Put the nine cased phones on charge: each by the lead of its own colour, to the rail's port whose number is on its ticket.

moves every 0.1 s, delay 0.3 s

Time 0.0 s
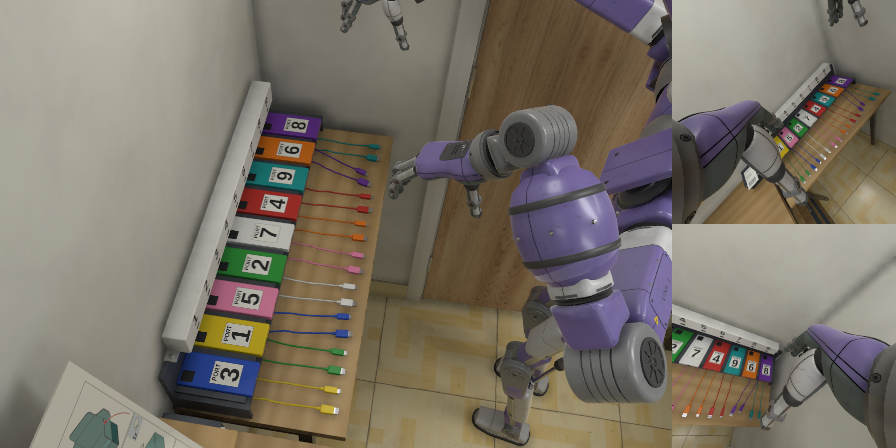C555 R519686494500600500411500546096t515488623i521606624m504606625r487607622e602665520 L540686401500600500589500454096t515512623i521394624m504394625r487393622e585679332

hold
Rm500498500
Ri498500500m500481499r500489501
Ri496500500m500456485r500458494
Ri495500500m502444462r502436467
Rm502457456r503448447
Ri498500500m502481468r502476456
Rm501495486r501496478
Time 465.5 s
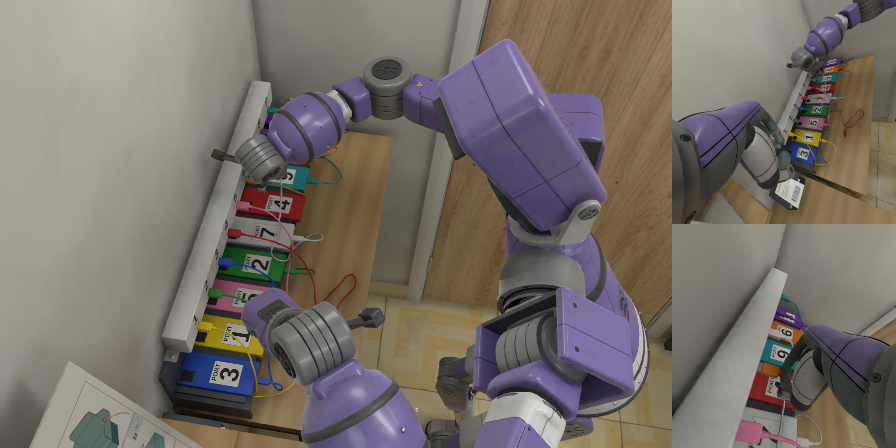C555 R464765471482598500534507594000t515538607i519552608m506545562r490543555e527712487 L484701350500600500558500418005t517468606i518438608m506457574r490459566e535687277

R495499501
R494499501
R492499502
R491499502
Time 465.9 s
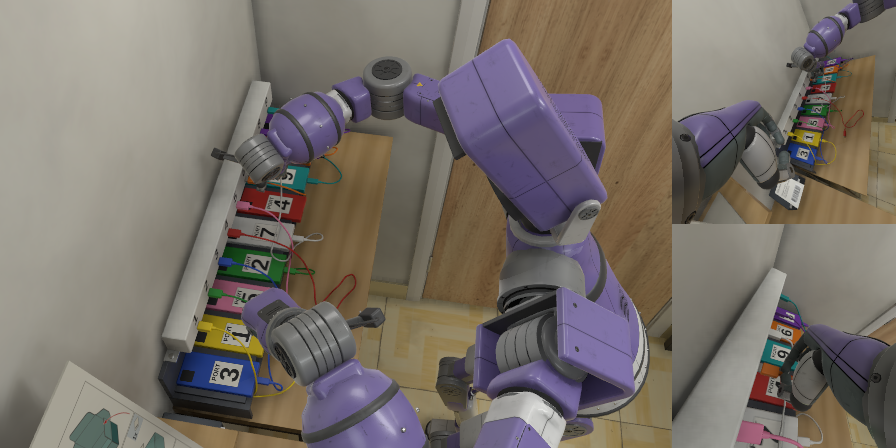C555 R463765471481598500535507593000t515538607i519552608m506545562r490543555e526712486 L484701350500600500558500418005t517468606i518438608m506457574r490459566e535687277

R490499502
R489500502
R490500502
R489499502
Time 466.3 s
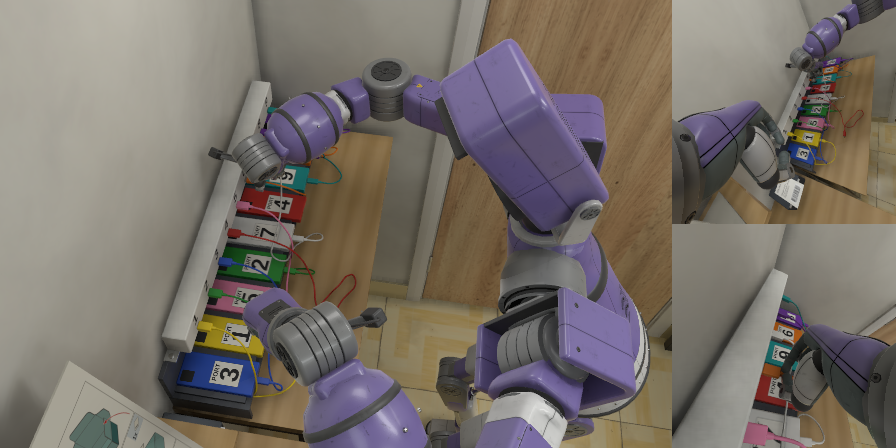C555 R462765472481598500535507593000t513538607i519552609m506545562r490543555e526711485 L484701350500600500558500418005t517468606i518438608m506457574r490459566e535687277

R487499502
R485499503
R483499503
R496502501500500500500
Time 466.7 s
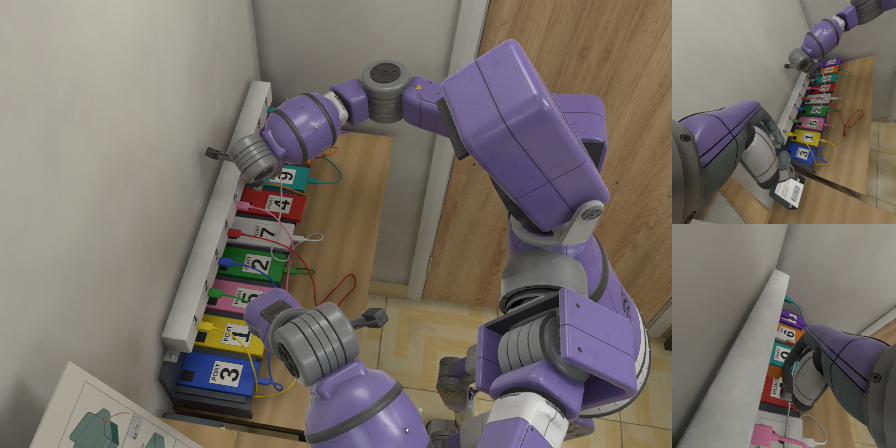C555 R461765472482598500535507593000t512539607i519552609m506545562r490543555e525712484 L485700349500600500558500418005t517468606i518438608m506457574r490459566e535687277

hold
hold
hold
R495501501
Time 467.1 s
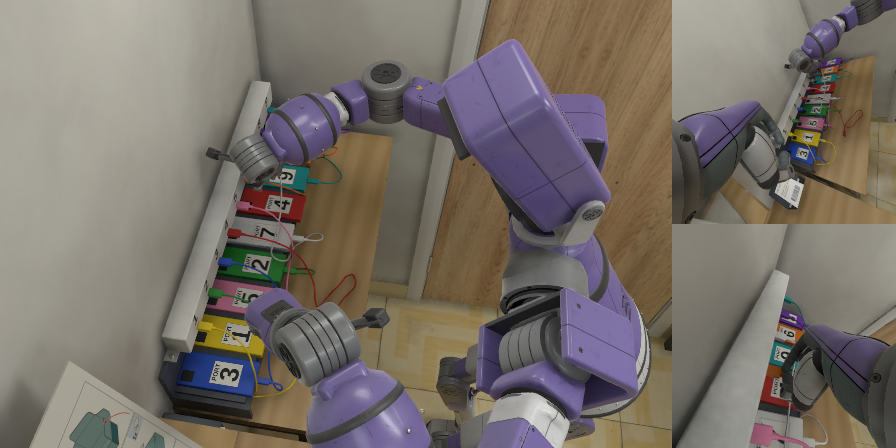C555 R461765472482598500535506593000t512539607i519553609m506545562r490543555e525712484 L484701350500600500558500418005t517468606i518438608m506457574r490459566e535687277

hold
R496501501
R499501500
R502501500
hold
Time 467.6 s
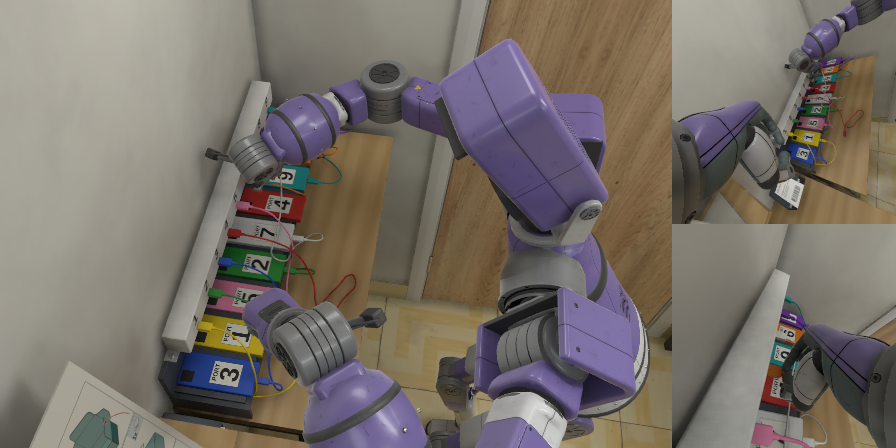C555 R461765472482598500535506593000t512539607i519552609m506545562r490543555e525712484 L484701350500600500558500418005t517468606i518438608m506457574r490459566e535687277

hold
Rt506511494i503489493
Rt505508496i502492495
hold
Rt505505497i501496497m500499503r500499503
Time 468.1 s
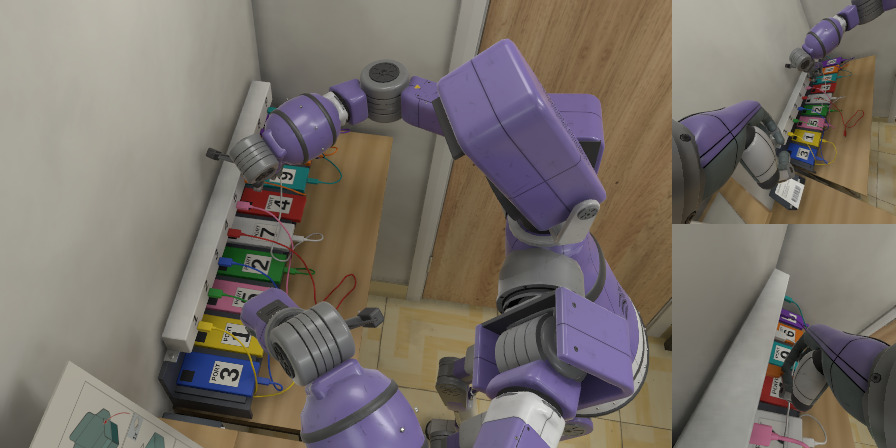C555 R461766472482598500535507593000t513539607i519552609m506545562r490543555e525712485 L483701350500600500558500418005t517468606i518438608m506457574r490459566e535687277

Rt503499498i498503498m500499506r500497506
Rt503495500i497508499m500497509r500498506
Rt503494500i498509500m500499508r500499506
R500500500m500500506r500500506
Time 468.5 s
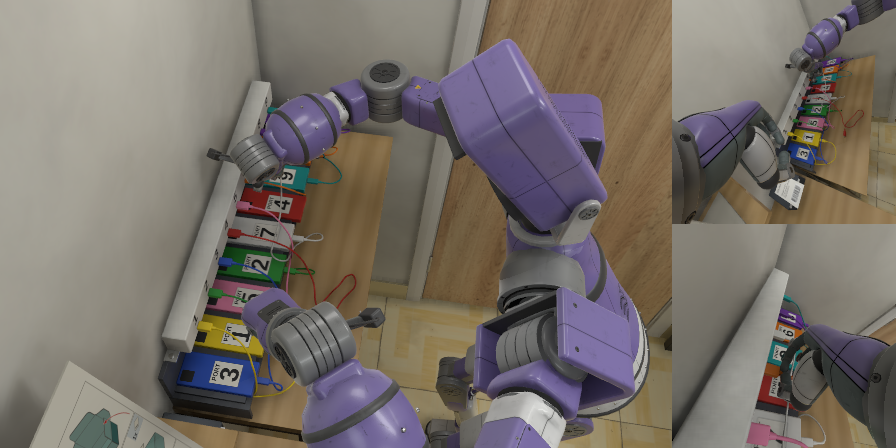C555 R462766472482598500535506593000t515538607i521552608m506544564r490542557e526712485 L484701350500600500558500418005t517468606i518438608m506457574r490459566e535687277

Rt501496500m500500502
Rt501497500m500501502
hold
hold
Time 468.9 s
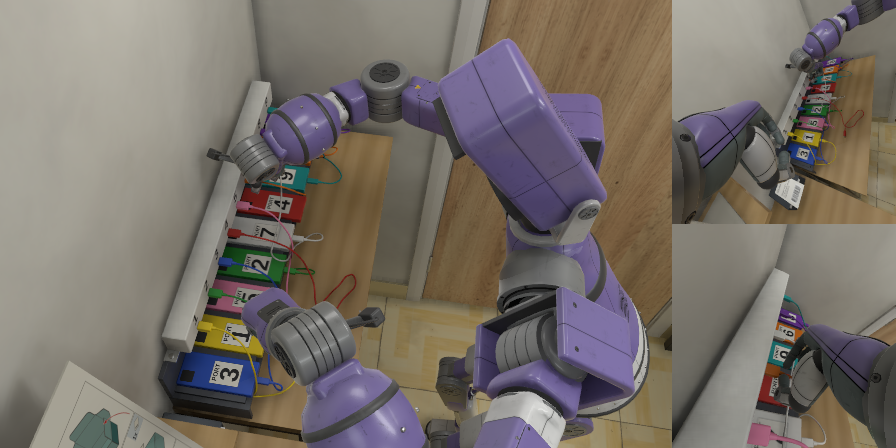C555 R462766472482598500535507593005t518532606i518561608m506543573r490541566e526712485 L484701350500600500558500418005t517468606i518438608m506457574r490459566e535687277

R500499500t501500500i500499500
R501497500
R503494499500499500500t501501500
R506491495500497499500t500501500e501489504
R509490490501494499500t499501500e501483505
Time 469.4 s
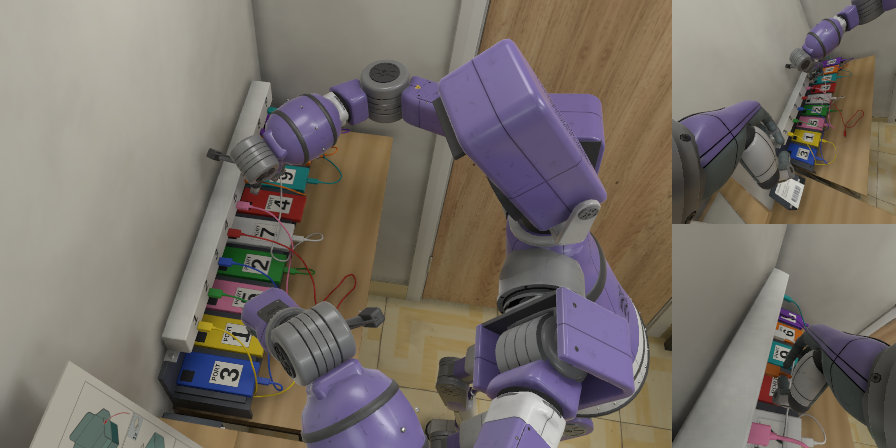C555 R462766471482598500535506593007t518531606i518562608m506544575r490541566e526712485 L484701350500600500558500418005t517468606i518438608m506457574r490459566e535687277

R513491481501487499500t499501500e502480505
R517495472502480498500e502478503
R520498464503474497500e500481500
R523502459504470496500e498490498
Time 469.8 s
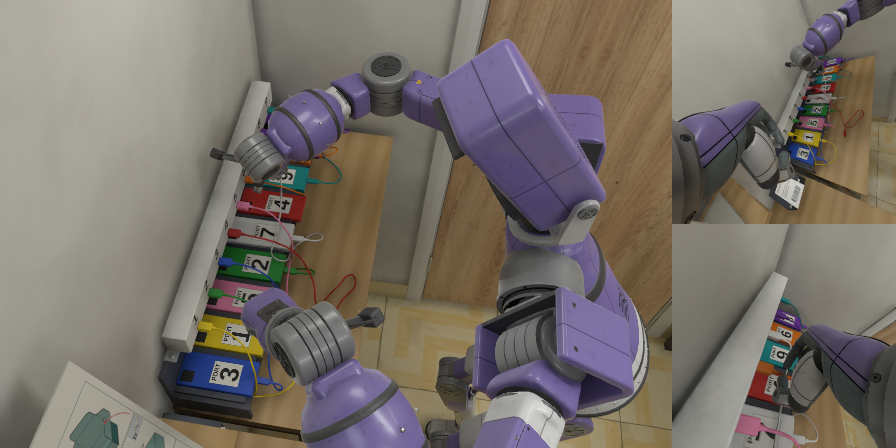C555 R464762469483598500531506595005t518532606i518561608m506544575r490541566e526708486 L483701350500600500558500418005t517468606i518438608m506457574r490459566e535687277

R524502457504468497500e497495496
R523500457504469498500e495496494
R522502457504469498500e493497491
R522507458504470499500e492500489
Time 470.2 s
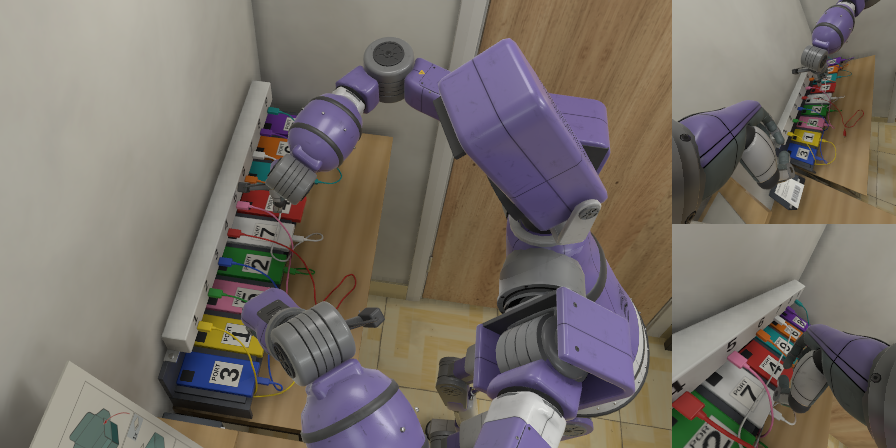C555 R473761454487599499494501600005t518532606i518561608m506544575r490541566e526701487 L484701350501600500558500418005t517468606i518438608m506457574r490459566e535687277

R519514463503474500500e492504488
R519524467503475500500e492510487
R516532471503478500500e491515485
R515538473502481500500e491519483
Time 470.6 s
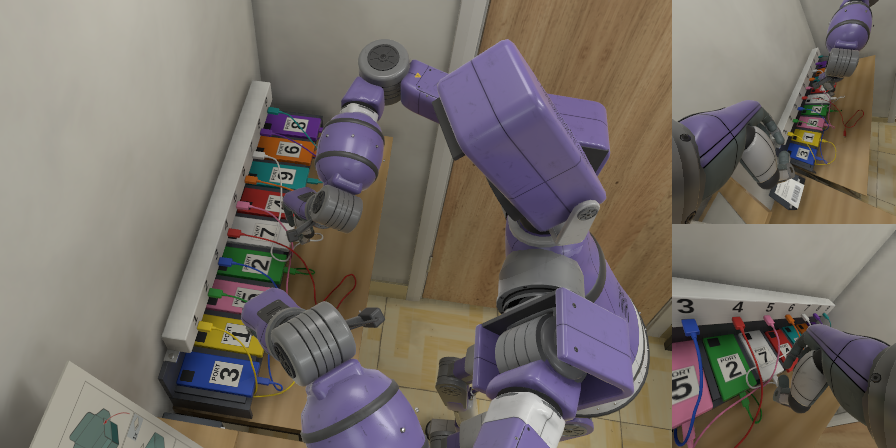C555 R484763434489599500445494584005t518532606i518561608m506544575r490541566e522700482 L484701350500600500558500418005t517468606i518438608m506457574r490459566e535687277

R514540475502483501500
R512538479502484501500
R510536483501487501500
R507531488501491501500
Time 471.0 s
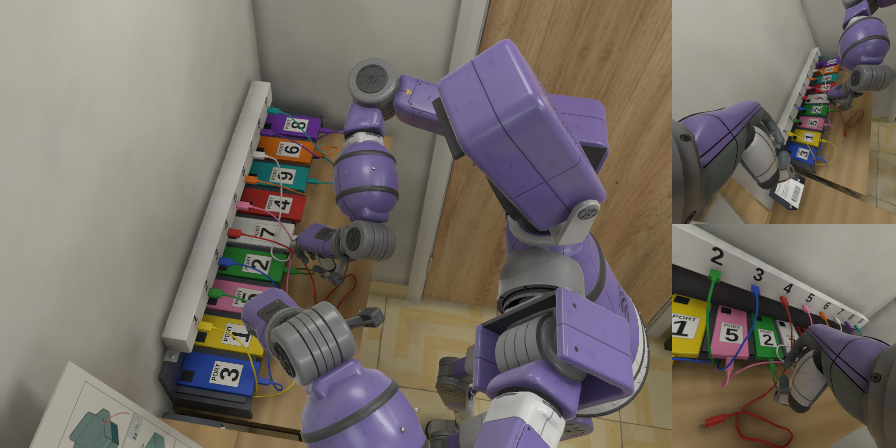C555 R491778421489599501422491562005t518532606i518561608m506544575r490541566e518708474 L483701350500600500558500418005t517468606i518438608m506457574r490459566e535687277

R504523494500495500500
R502516497500498500500
R500508499
R500503500
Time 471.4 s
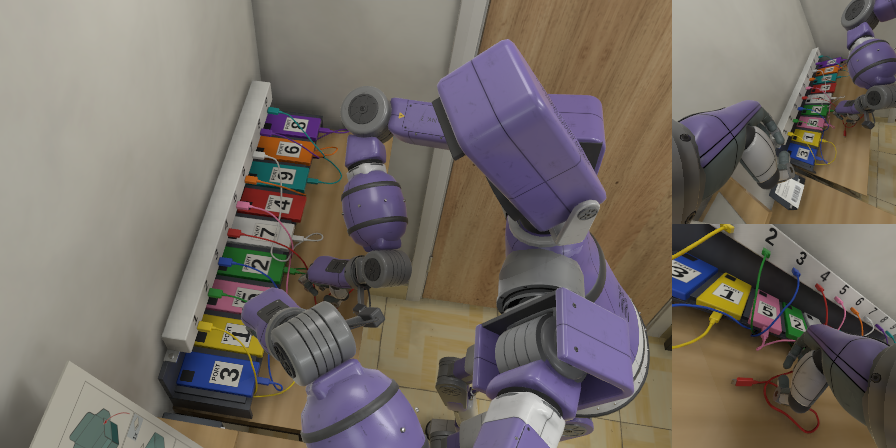C555 R494791415487599501413488548005t518532606i518561608m506544575r490541566e518716470 L484701350500600500558500418005t517468606i518438608m506457574r490459566e535687277

hold
hold
hold
R499501499
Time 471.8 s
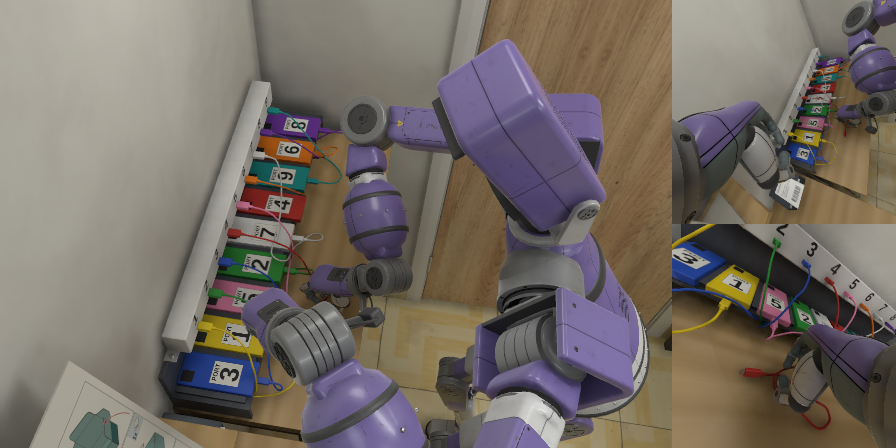C555 R495796414487599501412488547005t518532606i518561608m506544575r490541566e518719469 L484701350500600500558500418005t517468606i518438608m506457574r490459566e535687277

R498502498
R496505494
R495507492
R495509491
R495509492
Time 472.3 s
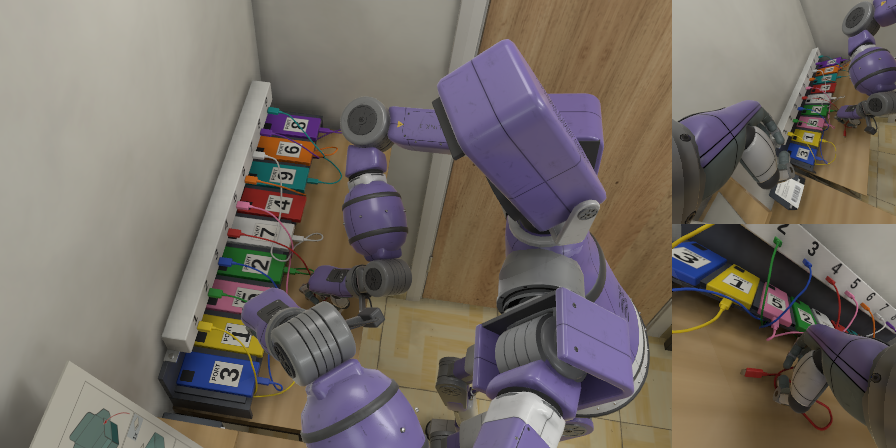C555 R494797413487599501412488547005t518532606i518561608m506544575r490541566e518720468 L484701350500600500558500418005t517468606i518438608m506457574r490459566e535687277

R497509496
R499509498
R500507500
R500504500
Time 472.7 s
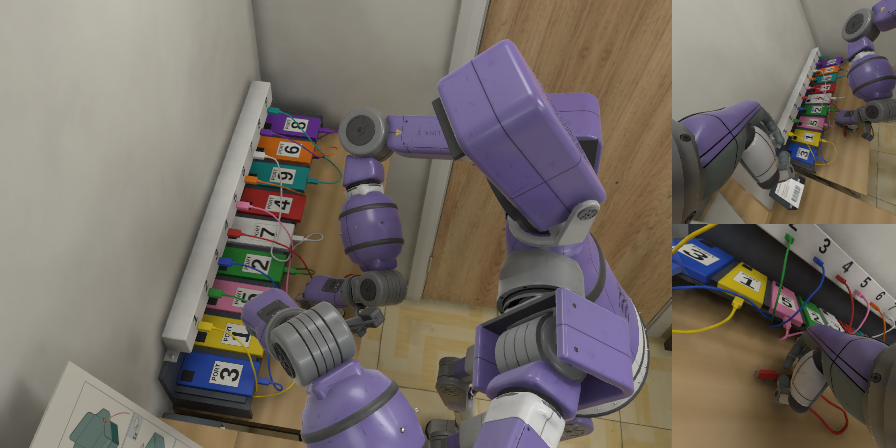C555 R492800410487599501412488547005t518532606i518561608m506544575r490541566e517722465 L484701350500600500558500418005t517468606i518438608m506457574r490459566e535687277

hold
hold
hold
Rt500505500i500495500
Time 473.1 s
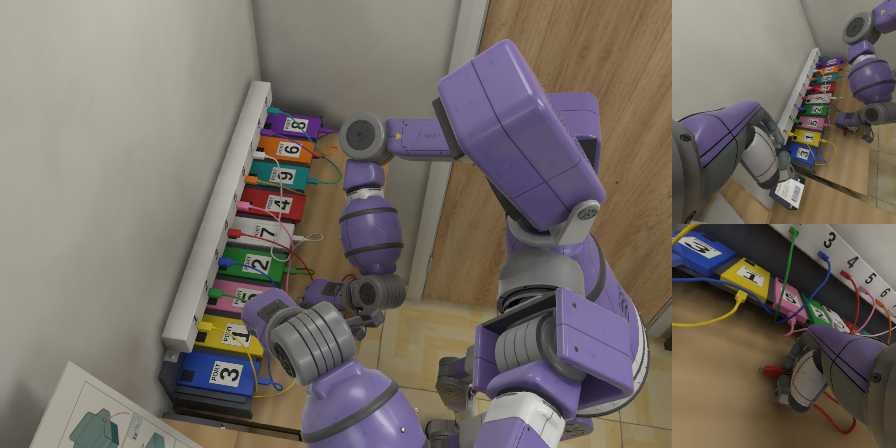C555 R492803410487599501412488547005t518532606i518561608m506544575r490541566e517724464 L484701350500600500558500418005t517468606i518438608m506457574r490459566e535687277

hold
Ri501495500
Ri501495500
Ri501495500
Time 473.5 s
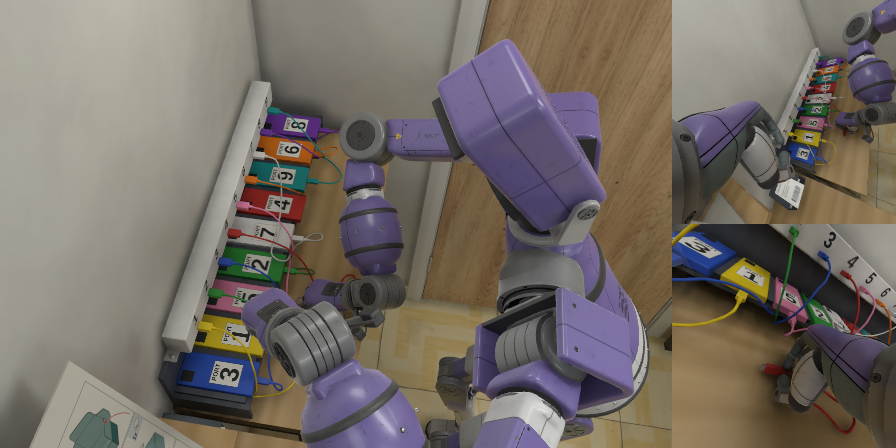C555 R492803410487599501412488547000t518536606i518558608m506544575r490541566e517724464 L484701350500600500558500418005t517468606i518438608m506457574r490459566e535687277

Rt500501500i500495499
Rt500498500i500499499
Rt500503498i500496497m500500498r500500498
Ri501495498m500500497r500500497
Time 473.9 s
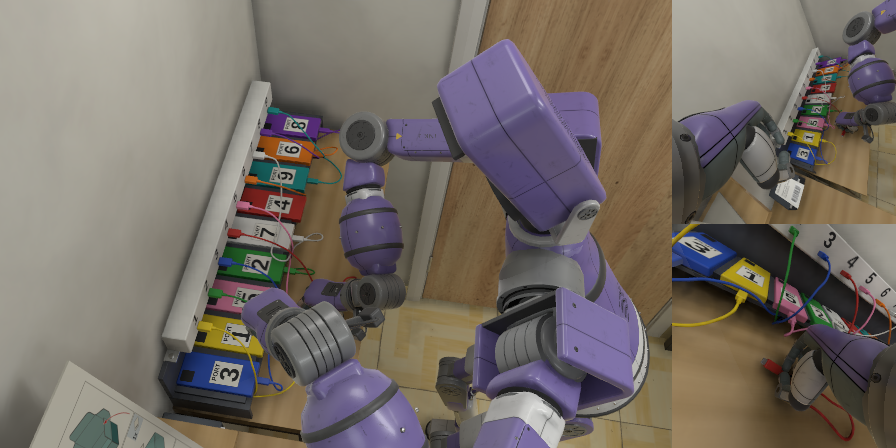C555 R492803410487599501412488547000t517537606i519553609m506544575r490541566e517724464 L484701350500600500558500418005t517468606i518438608m506457574r490459566e535687277

Ri501496498m500500497
Rt501504498i501496498m500500497r500500497
Rt501506498i501495497m500500497r500500497
Rm500500497
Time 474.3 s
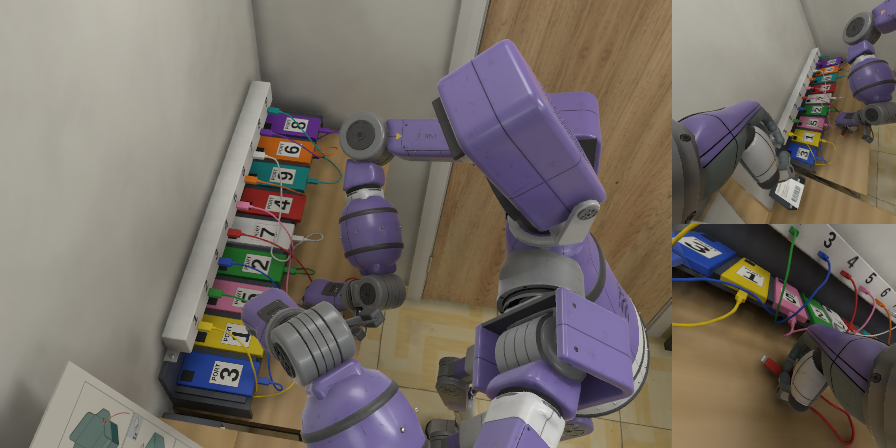C555 R492803410487599501412488547000t517537606i519552608m506544572r490541564e517724464 L484701350500600500558500418005t517468606i518438608m506457574r490459566e535687277

Rt500503498i500497498m500500497r500500497
Rt500504498m500500497
Rm500500497r500501498
hold
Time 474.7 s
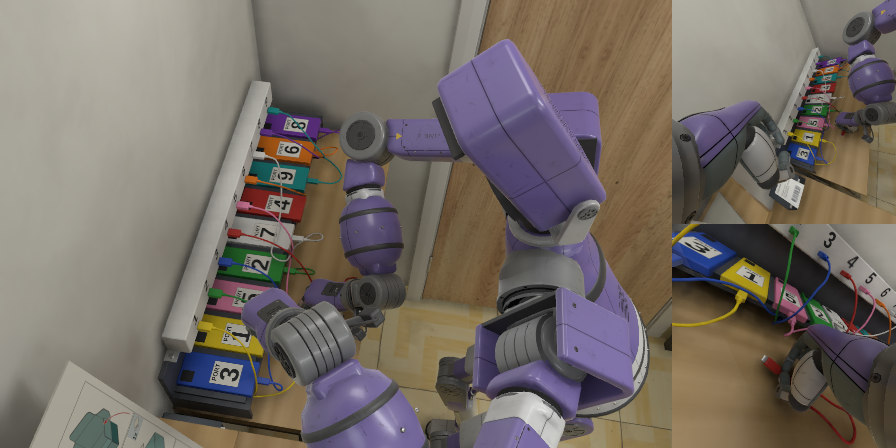C555 R492803410487599501412488547000t518537607i519552608m506544568r490541561e517724464 L484701350500600500558500418005t517468606i518438608m506457574r490459566e535687277

hold
hold
R500498500
R500495500i501496498
R501491501r500500499
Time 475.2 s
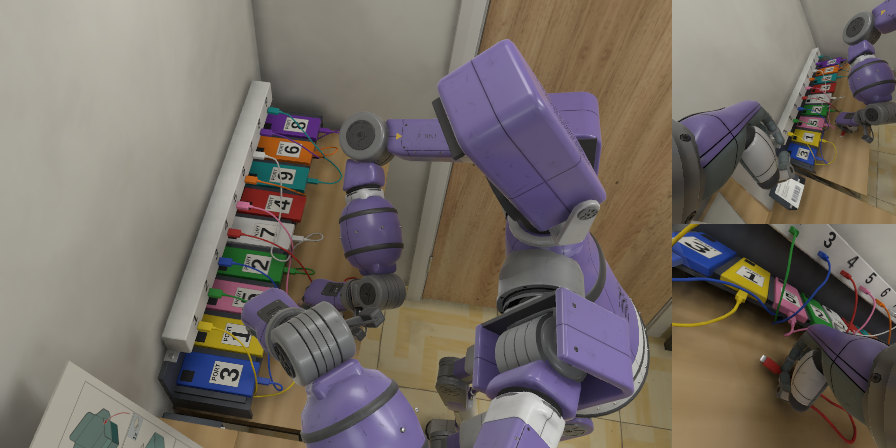C555 R492803410487599501412488547000t517537606i519551608m507544566r490542559e517724464 L484701350500600500558500418005t517468606i518438608m506457574r490459566e535687277

R504487503499502499500
R507483506498504497500r500501499e500489508
R512479513497509495500m500501499e503488514
R517475520496515494500e507489521
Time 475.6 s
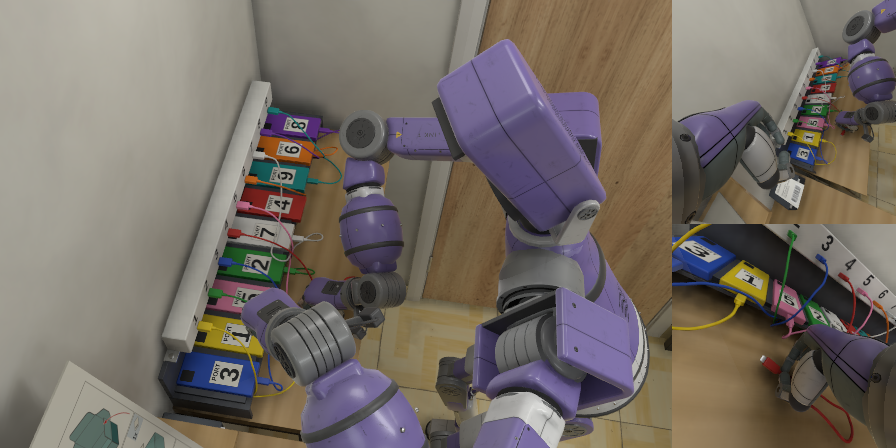C555 R492800410487599501413488547000t517537606i519551608m507544566r490542558e517722466 L484701350500600500558500418005t517468606i518438608m506457574r490459566e535687277

R519473529495520493500t501505498e511490528
R518473535495523493500t501506497i501495497m500500499r500500499e515490533
R516476540494525494500i501494497e520490537
R513480545493526494500t501507496i501493496m500500499e527490541
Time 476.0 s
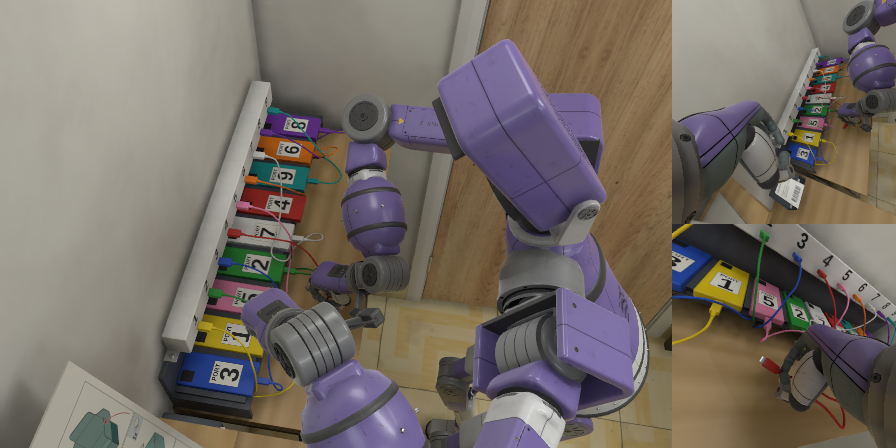C555 R497791415493600498419496559000t517537607i520551608m507545565r490543558e519718471 L483701350500600500558500418005t517468606i518438608m506457574r490459566e535687277

R509488549493527494500t501508496m500500499r500501499e532492543
R505494550493526495500e536493540
R501501550493523494500e538494536
R499507549492521492500e538496531
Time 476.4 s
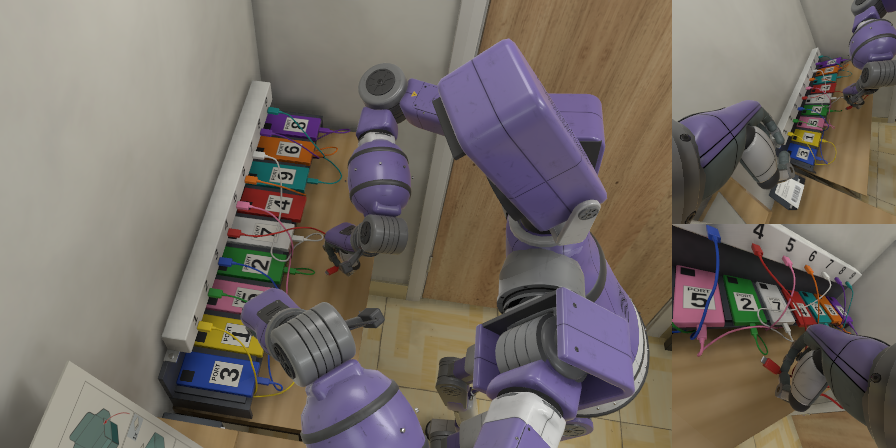C555 R505781432500599489446509583000t517537607i520551608m507545564r490543557e528714488 L483701350500600500558500418005t517468606i518438608m506457574r490459566e535687277

R496515546492517491500e533499523
R492519541492514490500e524501515
R489519531494512492500e511503506
R488517521496512495500
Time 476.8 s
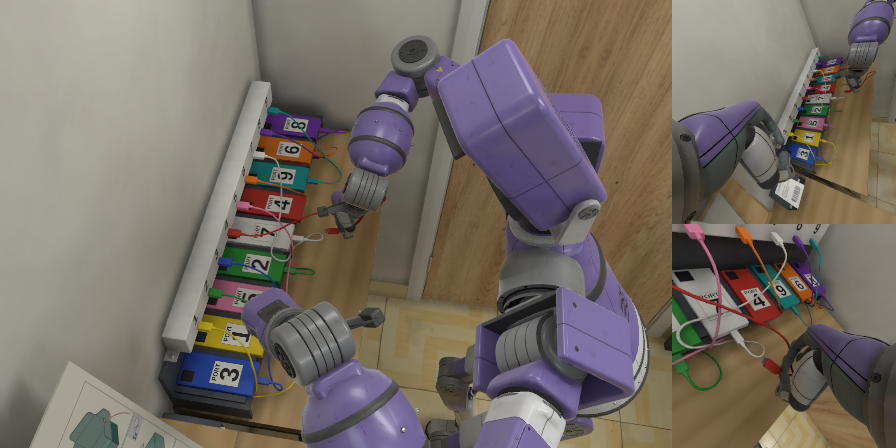C555 R506781453503597477479523595000t518537607i520551608m507545563r490544556e544712503 L484701350500600500558500418005t517468606i518438608m506457574r490459566e535687277

R488513512498511497500
R490508505499510499500
R492505502500507500500
R495503501500504500500
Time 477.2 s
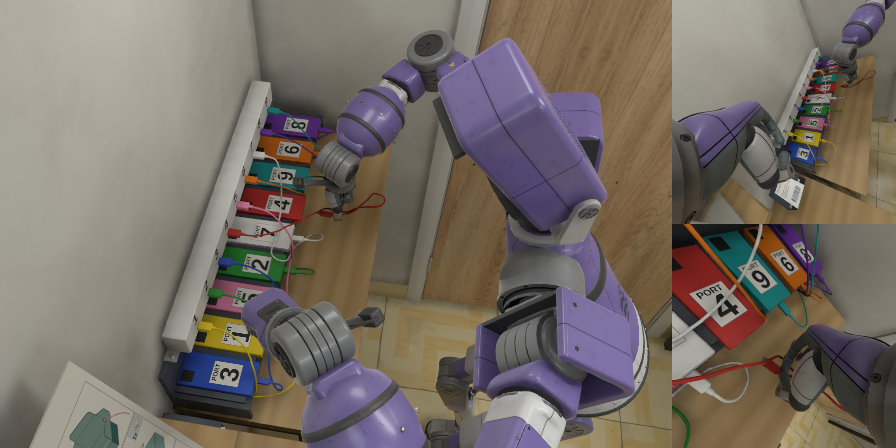C555 R502789467509593465504534594000t518538607i520551608m507545563r490544556e550714506 L483701350500600500558500418005t517468606i518438608m506457574r490459566e535687277

R498501500500502500500
hold
R500500500
hold
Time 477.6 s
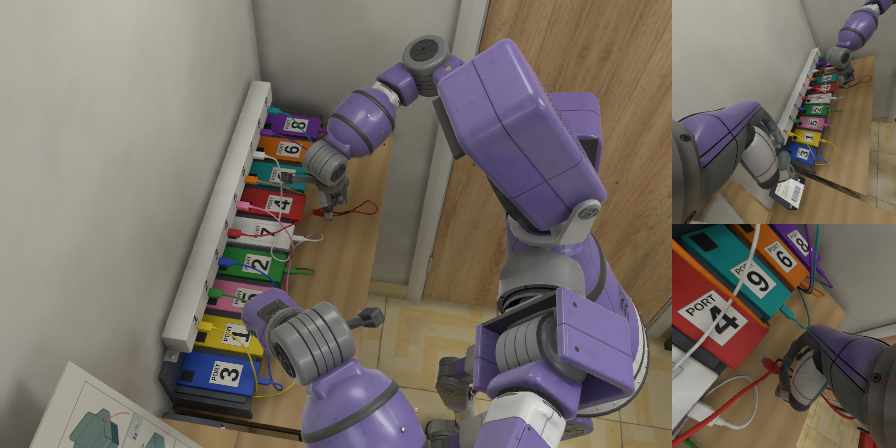C555 R499791468506593464513535593000t518538607i520551608m507545563r490544556e548715505 L484701350500600500558500418005t517468606i518438608m506457574r490459566e535687277

hold
R500500500500501500500
R500499500501502499500
R500499500502504496500
R500499499503506494500
R499499499502506493500
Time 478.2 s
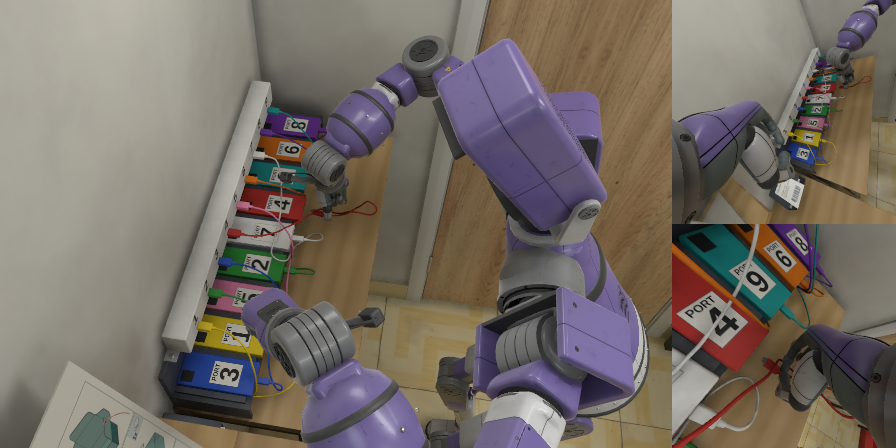C555 R499791468506593464514535593000t518538607i520551608m507545563r490544556e548715505 L484701350500600500558500418005t517468606i518438608m506457574r490459566e535687277

R498499500502505494500
R496499501502503496500
R494500501
hold
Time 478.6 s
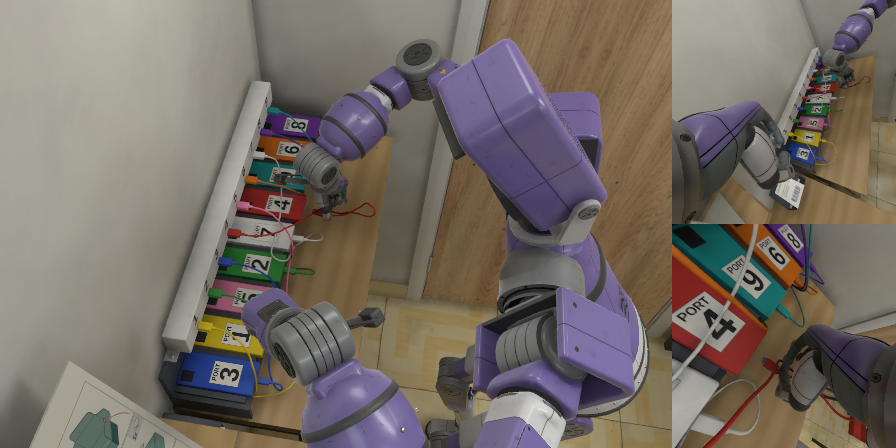C555 R499791468511594466523531592000t518538607i520551608m507545563r490544556e545715503 L483701350500600500558500418005t517468606i518438608m506457574r490459566e535687277

R498500500
hold
hold
hold
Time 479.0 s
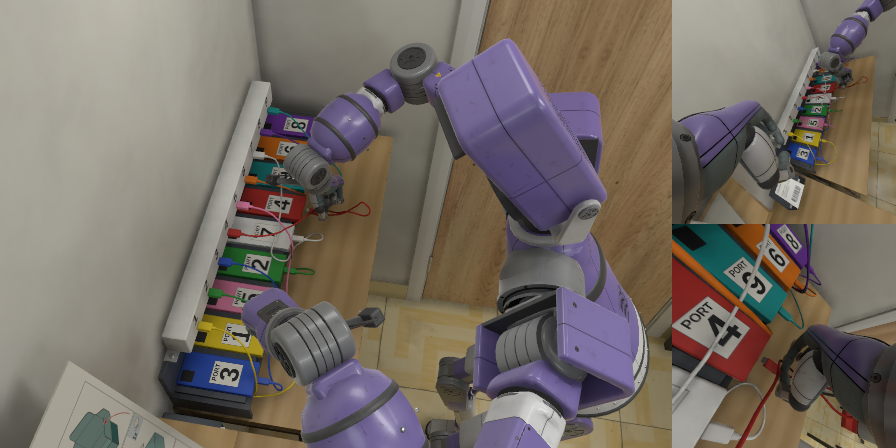C555 R497791468513594467527528592000t518538607i520551608m507545563r490544556e542715501 L484701350500600500558500418005t517468606i518438608m506457574r490459566e535687277

hold
R499501501501500500500
R499502501
R499502501502500500500
R498502501
R497501501
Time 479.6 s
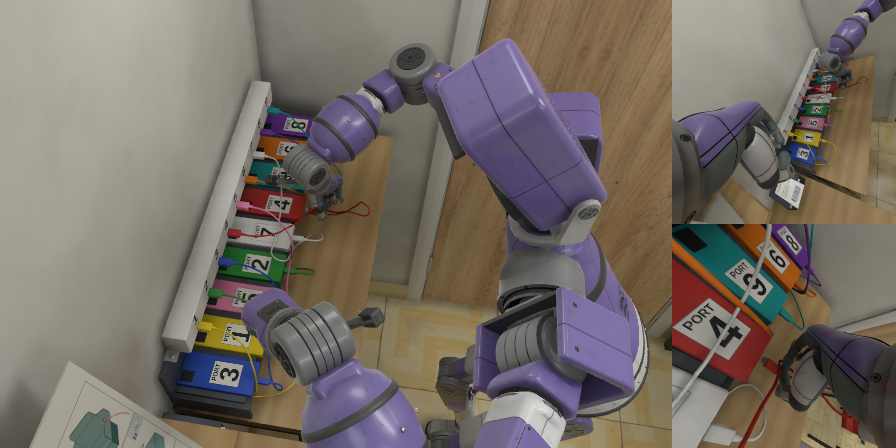C555 R496791468513594468527527592000t518538607i520551608m507545563r490544556e542715501 L484701350500600500558500418005t517468606i518438608m506457574r490459566e535687277

R498499500
R499497499
R499495498
R499495498
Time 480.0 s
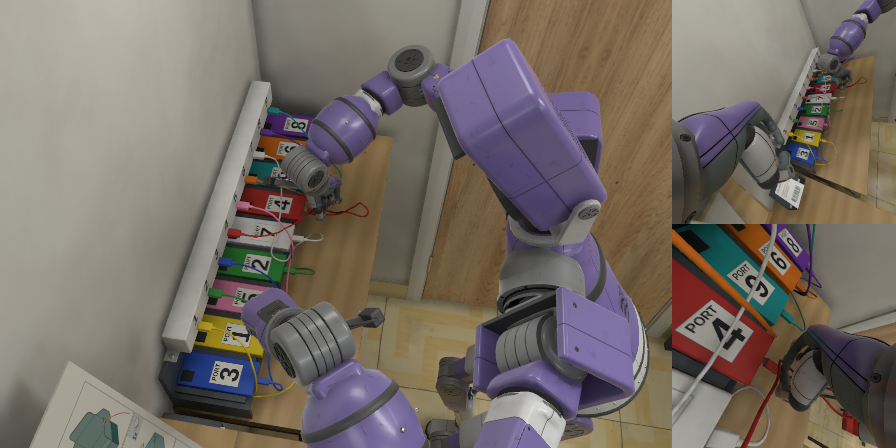C555 R495792469513594470527526593000t518538607i520551608m507545563r490544556e541716500 L484701350500600500558500418005t517468606i518438608m506457574r490459566e535687277

hold
R500501500
R500503501
R500504501
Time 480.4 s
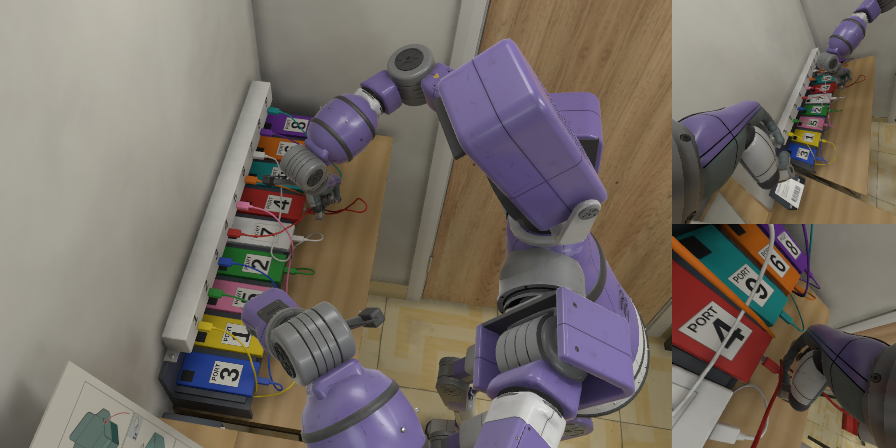C555 R495790468513594470527526593000t518538607i520551608m507545563r490544556e541715500 L484701350500600500558500418005t517468606i518438608m506457574r490459566e535687277

R499502501
hold
R498498500
hold
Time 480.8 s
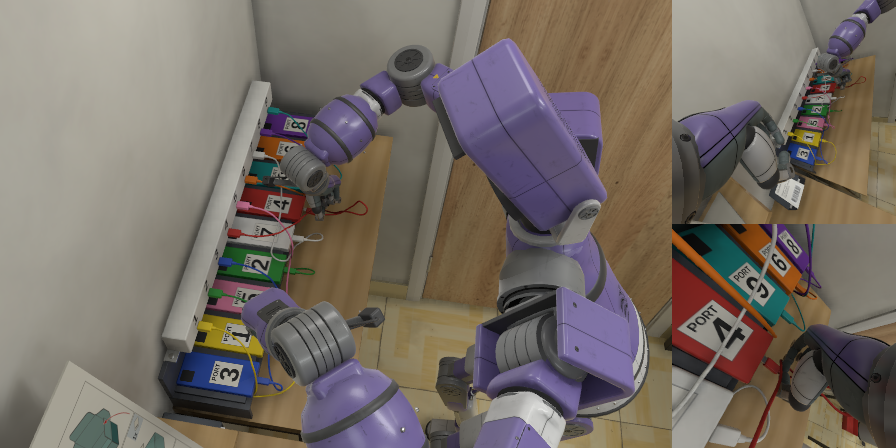C555 R495791468513594470527526593000t518538607i520551608m507545563r490544556e541716500 L484701350500600500558500418005t517468606i518438608m506457574r490459566e535687277

R499498500
R499498500
R499496500
R499496500
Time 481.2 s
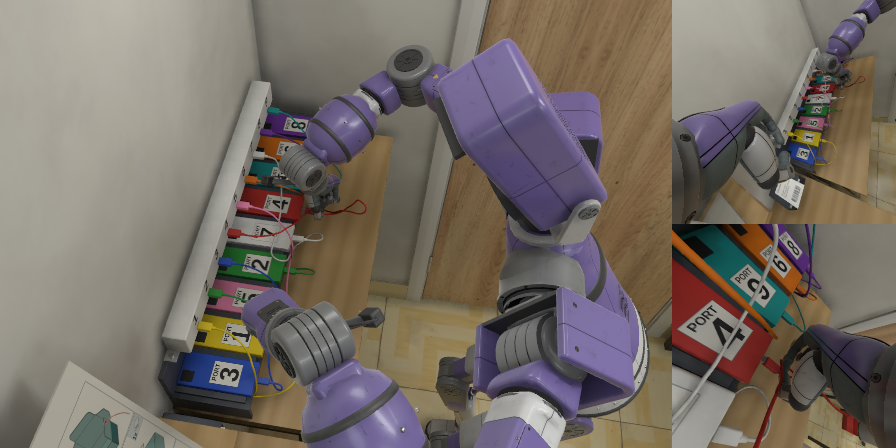C555 R495791468513594470527526593000t518538607i520551608m507545563r490544556e540716499 L484701350500600500558500418005t517468606i518438608m506457574r490459566e535687277

R500496501
R500496501e498495500
R499497500t501507496
Rt501505497i500495497
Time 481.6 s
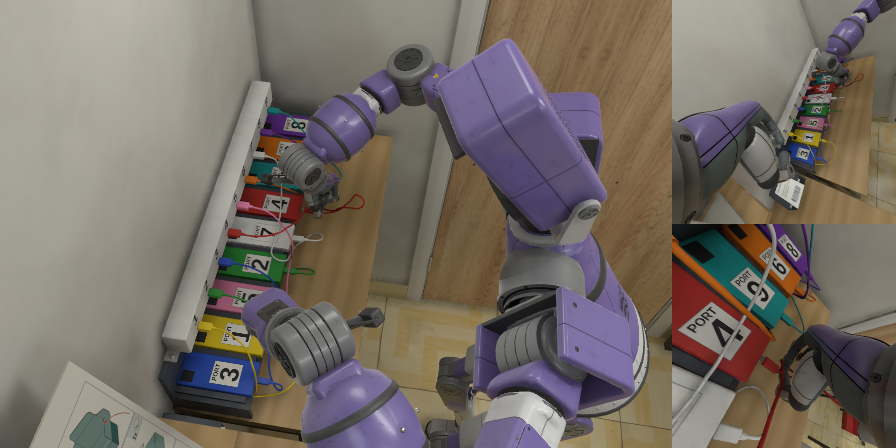C555 R494789468513594470527526593000t518538607i520551608m507545563r490544556e540715500 L484701350500600500558500418005t517468606i518438608m506457574r490459566e535687277

R500500500500500499500r500499500
Rm500500501r500499501
hold
hold
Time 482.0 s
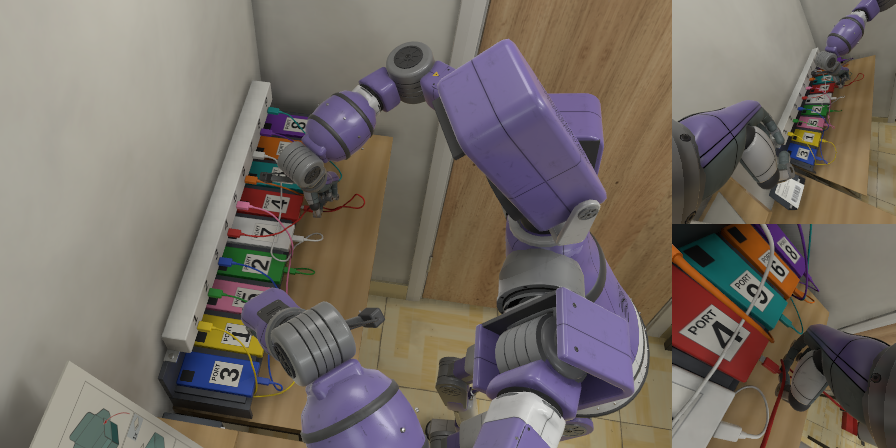C555 R494788469513594470527526593000t518538607i520551608m507545563r490544556e540714500 L484701350500600500558500418005t517468606i518438608m506457574r490459566e535687277

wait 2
R502500500m500500499r500500499
R503500499
R505500499t501506497
R508500499i501494497
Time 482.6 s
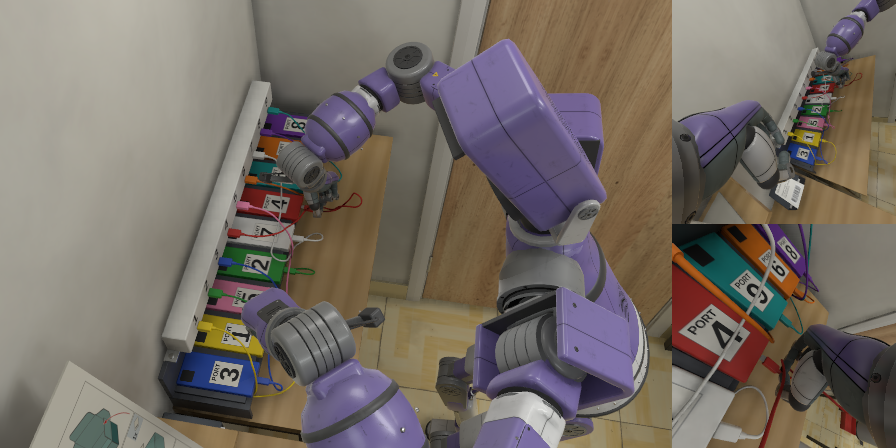C555 R494788469514594470527526593000t518538607i520551608m507545564r490543557e540714500 L484701350500600500558500418005t517468606i518438608m506457574r490459566e535687277

R508500499r500501500
R506500499i500494496
Rt500507496
hold
